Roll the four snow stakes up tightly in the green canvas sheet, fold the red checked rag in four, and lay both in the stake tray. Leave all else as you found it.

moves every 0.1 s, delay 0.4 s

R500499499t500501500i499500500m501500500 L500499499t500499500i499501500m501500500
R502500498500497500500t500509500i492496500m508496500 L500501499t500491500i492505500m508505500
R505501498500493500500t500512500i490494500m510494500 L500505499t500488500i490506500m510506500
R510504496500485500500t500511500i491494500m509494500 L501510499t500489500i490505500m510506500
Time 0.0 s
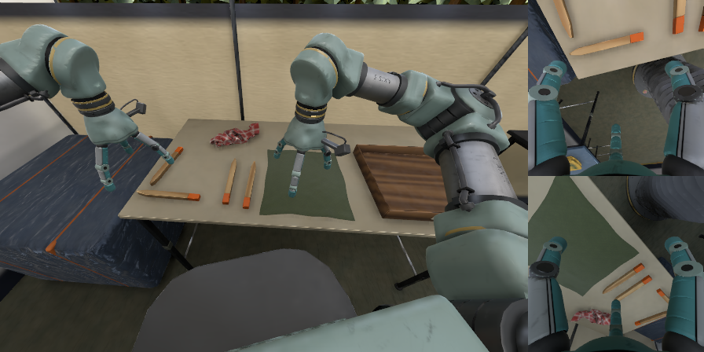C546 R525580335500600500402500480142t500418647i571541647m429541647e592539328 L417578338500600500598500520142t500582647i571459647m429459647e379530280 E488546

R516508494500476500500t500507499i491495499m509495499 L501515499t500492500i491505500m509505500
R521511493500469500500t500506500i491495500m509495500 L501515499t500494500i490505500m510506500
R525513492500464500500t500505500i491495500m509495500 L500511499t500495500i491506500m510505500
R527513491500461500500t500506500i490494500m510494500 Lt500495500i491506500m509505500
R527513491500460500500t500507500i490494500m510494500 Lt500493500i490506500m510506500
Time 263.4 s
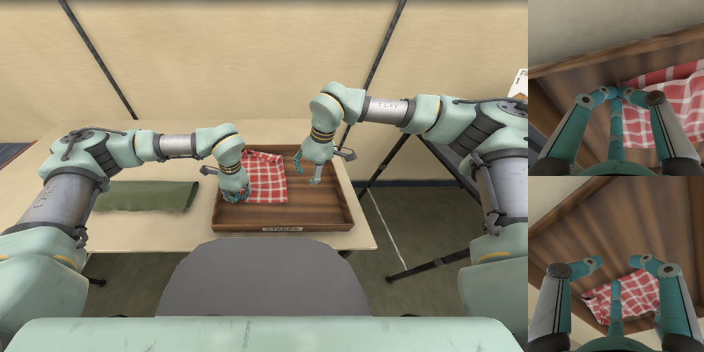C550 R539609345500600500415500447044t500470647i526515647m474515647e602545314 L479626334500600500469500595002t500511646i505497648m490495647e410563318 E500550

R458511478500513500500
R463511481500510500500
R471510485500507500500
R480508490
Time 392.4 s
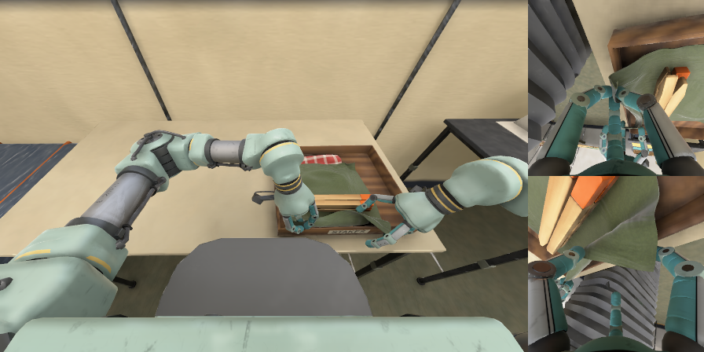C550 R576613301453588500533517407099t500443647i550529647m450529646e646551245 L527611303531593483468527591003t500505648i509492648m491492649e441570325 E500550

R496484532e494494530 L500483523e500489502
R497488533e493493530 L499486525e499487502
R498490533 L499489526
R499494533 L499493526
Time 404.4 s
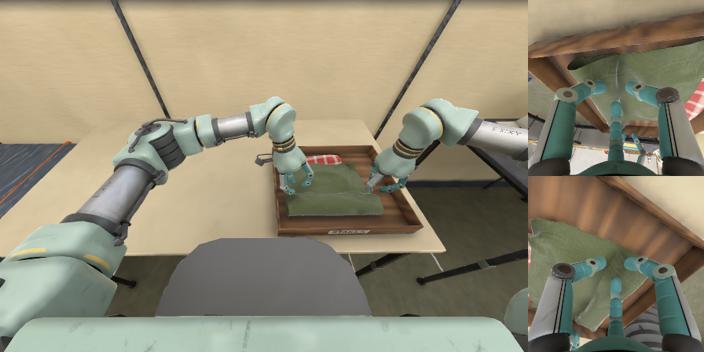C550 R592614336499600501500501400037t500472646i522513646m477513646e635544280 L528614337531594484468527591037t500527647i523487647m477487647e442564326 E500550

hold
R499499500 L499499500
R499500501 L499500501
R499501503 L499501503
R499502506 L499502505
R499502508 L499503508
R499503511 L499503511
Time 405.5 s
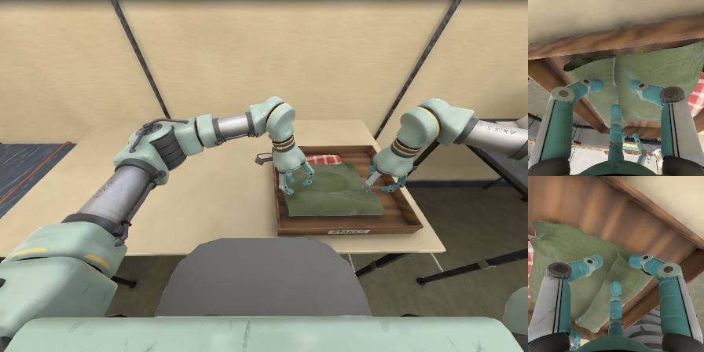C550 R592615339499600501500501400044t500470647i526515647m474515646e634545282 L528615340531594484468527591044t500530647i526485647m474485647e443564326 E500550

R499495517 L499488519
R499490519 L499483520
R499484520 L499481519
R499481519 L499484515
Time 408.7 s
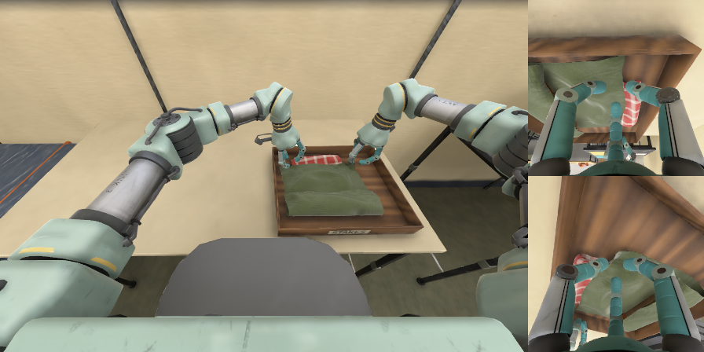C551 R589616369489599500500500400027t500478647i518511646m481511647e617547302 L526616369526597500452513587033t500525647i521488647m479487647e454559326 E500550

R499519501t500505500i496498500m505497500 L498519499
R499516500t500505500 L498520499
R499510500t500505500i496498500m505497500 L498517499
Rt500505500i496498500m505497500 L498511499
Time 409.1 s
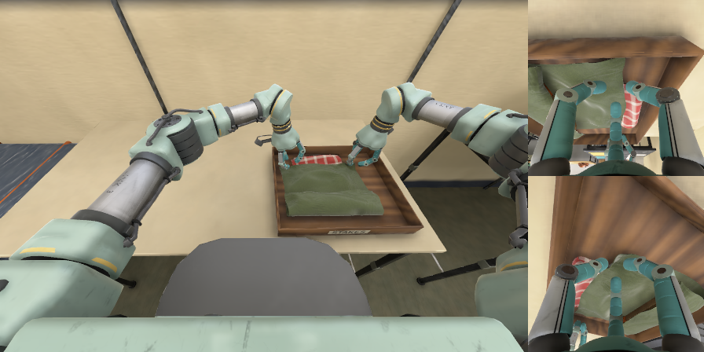C551 R589620370489599500500500400026t500479647i518510646m482511647e617549303 L526619369526597500452513587033t500525647i521488647m479487647e454560326 E500550

Rt500505500i496498500m505497500
Rt500505500i496498500m505497500 L498502498
Rt500505500i496498500m505497500
Rt500505500i496497500m505497500
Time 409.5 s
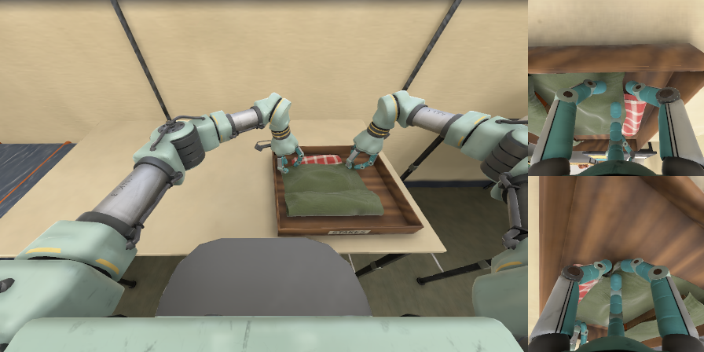C551 R589624370489599500500500400013t500486647i513508646m488507647e616552303 L526624369526597500452513587033t500525647i521488647m479487647e454563325 E500550

Rt500506500i496497500m506496499 L499499499
Rt500507499i495497500m507495499
Rt500503498i494496499m504497498
Ri493495499
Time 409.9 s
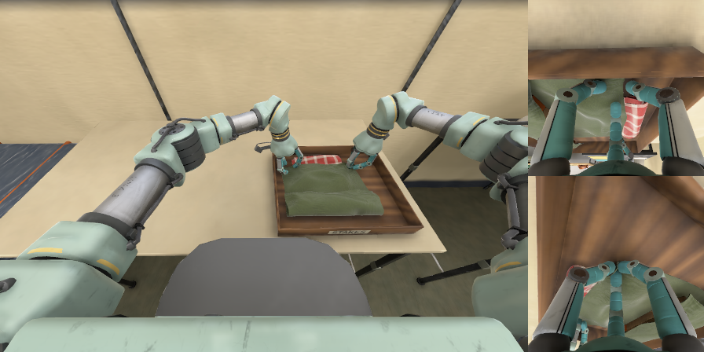C551 R589625370489599500500500400004t500490647i509506647m492505648e616552303 L525625369526597500452513587033t500525647i521488647m479487647e454564325 E500550

Rt500507497i495496497m508494496
Rt500512495i491494493m513492493
Rt500516493i486491490m518489489
Rt500517492i484489489m519487487
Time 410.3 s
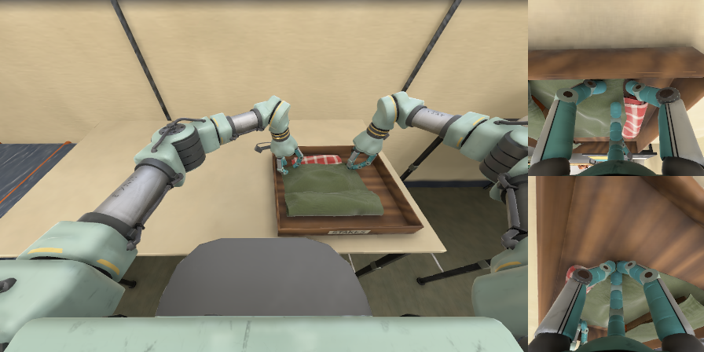C551 R589625370489599500500500400003t500490649i508505649m492505649e616552303 L525625369526597500452513587033t500525647i521488647m479487647e454564325 E500550

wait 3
L499499498
L499500498
L499501498
L499502499
Lt500495500i496503500m504503500
L499502498
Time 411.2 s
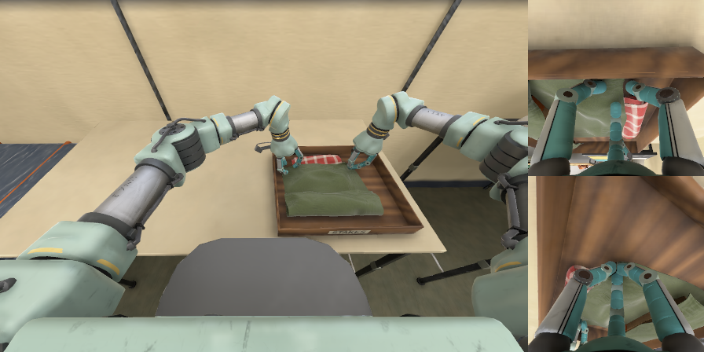C551 R589625370489599500500500400000t500492648i504506647m494506649e616552303 L526625369526597500452513587033t500525647i521488647m479487647e454564325 E500550

L499501498t500495500i496503500m505503500
Lt500495500i496503500m505503500
Lt500495500i496503500m505503500
Lt500495500i496503500m505503500
Lt500495500i496503500m505503500
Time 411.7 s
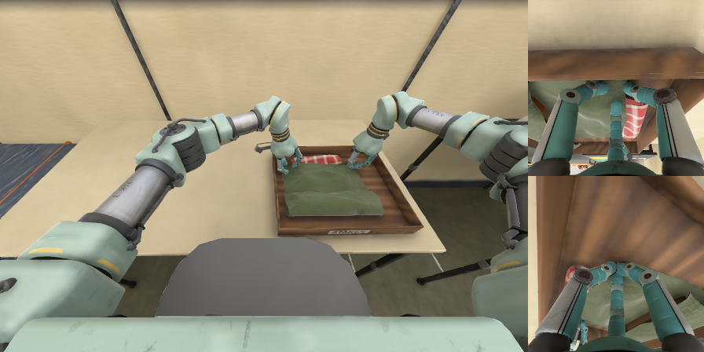C550 R589625370489599500500500400000t500492648i504506647m494506649e616552304 L526626369526597500452513587024t500520647i517490646m483490647e454564325 E500550

L499501498t500495500i496503500m505503500
Lt500495500i496503500m505503499
Lt500495500i496503500m506503499
Lt500495500i496503500
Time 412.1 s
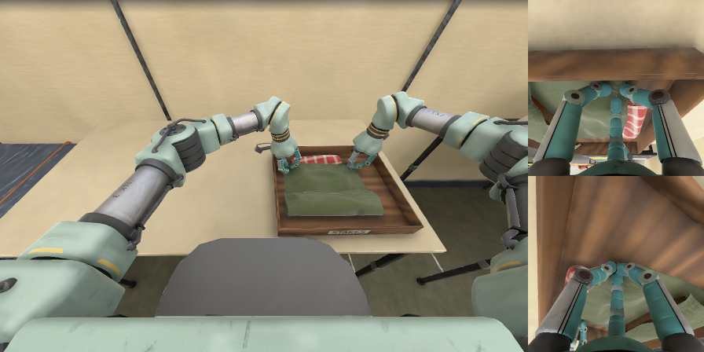C550 R589625370489599500500500400000t500492648i504506647m494506649e616552304 L526626369526597500452513587012t500514647i513492647m488493647e454564325 E500550

Lt500496500i495504500m505503500
Lt500500499i499502499m505504499
Lm506505499
L499501499t500495498i494505497m505504497
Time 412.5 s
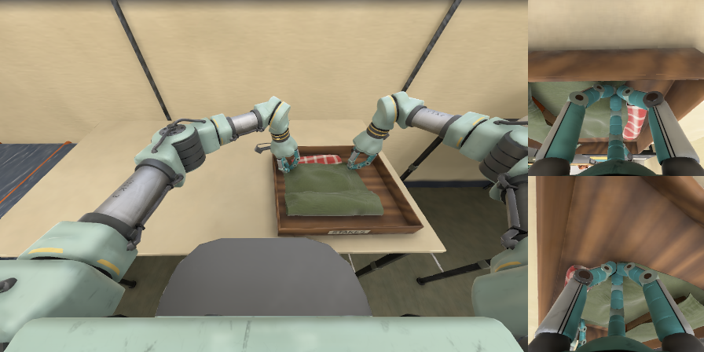C550 R589625370489599500500500400000t500492648i504506647m494506649e616552304 L526626369526597500452513587004t500509647i509493648m493495647e454564326 E500550

Lt500490496i489508494m509506493
Lt500486494i484510491m513509490
L499501498t500486493i483511490m514509490
Li484511490
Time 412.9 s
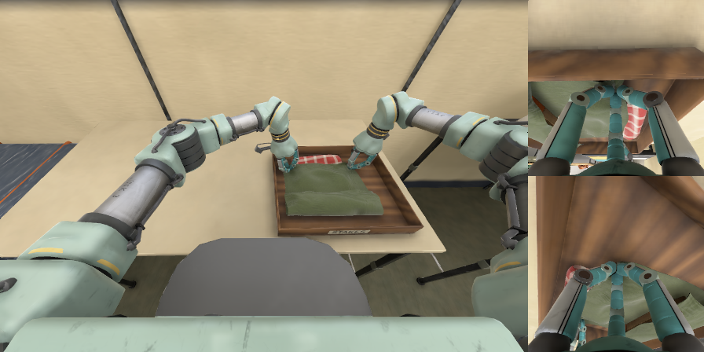C550 R589625370489599500500500400000t500492648i504506647m494506649e616552304 L526626369526597500452513587001t500510647i509494648m496497648e454564325 E500550

L499501497
L499501496
L499501495
L499501495
L499502494
hold
L498501494
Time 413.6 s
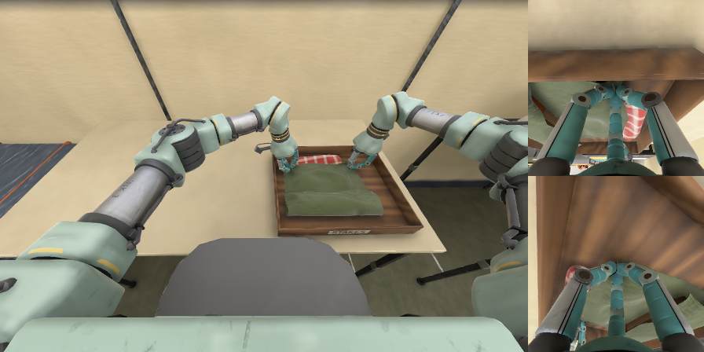C551 R589625370489599500500500400000t500492648i504506647m494506649e616552304 L525626369526597500452513587000t500509647i507494648m497498646e454565325 E500550

hold
L498501494
hold
L498502495
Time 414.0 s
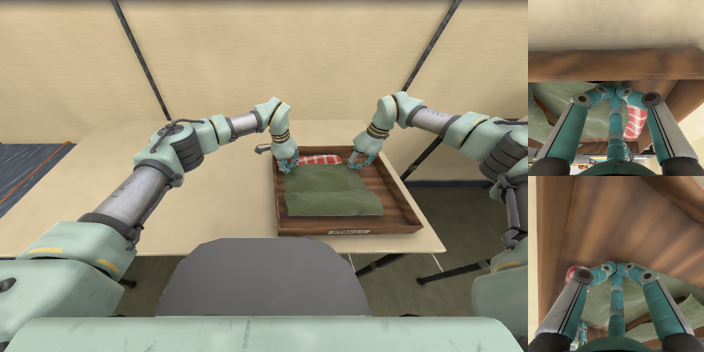C550 R589625370489599500500500400000t500492648i504506647m494506649e616552304 L526626368526597500452513587000t500509647i507494648m497498646e453565325 E500550

L499501495
hold
L499502497
hold
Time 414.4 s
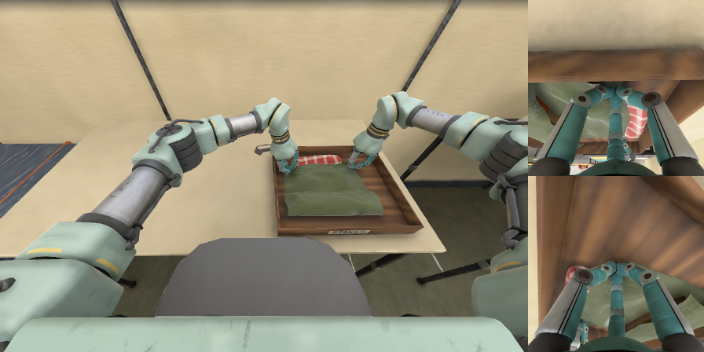C551 R589625370489599500500500400000t500492648i504506647m494506649e616552304 L525626367526597500452513587000t500509647i507494648m498498646e452565325 E500550

L499501498
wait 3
R499496498 L499499497
R499493498 L499496497
R499487496 L499490495
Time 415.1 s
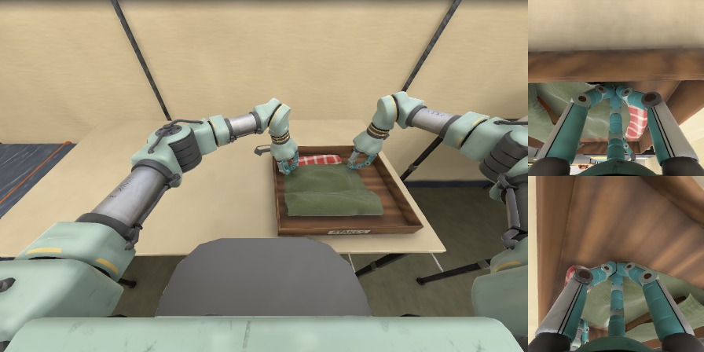C550 R589625370489599500500500400000t500492648i504506647m494506649e616552304 L525626366526597500452513587000t500509647i507494648m498498646e452565325 E500550

R499482495 L499484494
R499478492 L500478492
R499476491 L500475491
R499479492 L500478491
R499483493 L500482493
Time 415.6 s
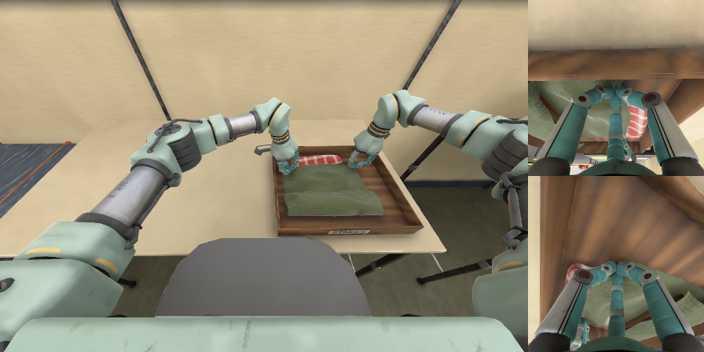C551 R589622370489599500500500400000t500492648i504506647m494506649e617551303 L525624365526597500452513587000t500509647i507494648m498498646e451564325 E500550

L499488495
L499493497
hold
hold
